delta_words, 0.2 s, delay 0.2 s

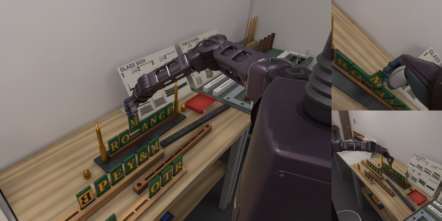R -147 571 770, 2 100 1, -74 1 67, 4, tips 13 29 104, 20 45 105, 5 45 105, -9 36 47, -18 35 43. Base. Camera 729, -1 58 82, 100 1 0

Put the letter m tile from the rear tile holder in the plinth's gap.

R down 36 away 1 tipaway 1 ccw 1 close 4t501511497i499496499m499495497r500500500l500500500 B500500500
